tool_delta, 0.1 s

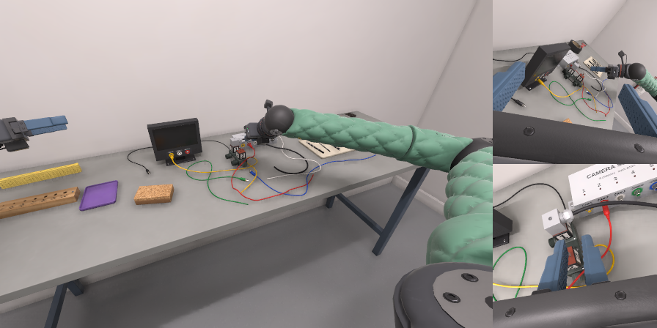R 16 371 736, -39 62 68, 91 16 38, 18. L -490 226 530, 72 7 69, 65 -41 -64, 110. Camera 1307, 0 55 83, 100 0 0

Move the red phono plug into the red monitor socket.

R493546519502503502500 L500500500500500500500
